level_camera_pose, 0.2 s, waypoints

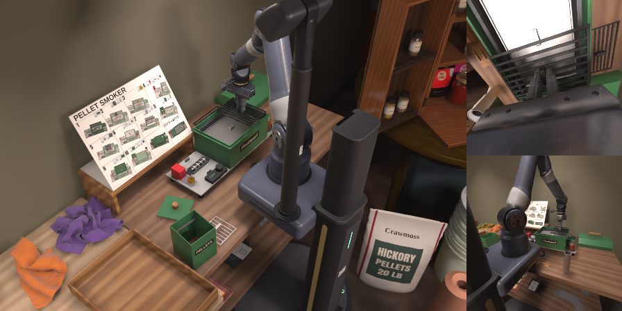R 18 1088 1523, 1 100 0, -79 1 61, 12. Base. Camera 1278, -1 66 75, 100 1 0
R505772631501600500421501561012 B500500500

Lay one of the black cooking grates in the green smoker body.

R504772630499600500421500561000
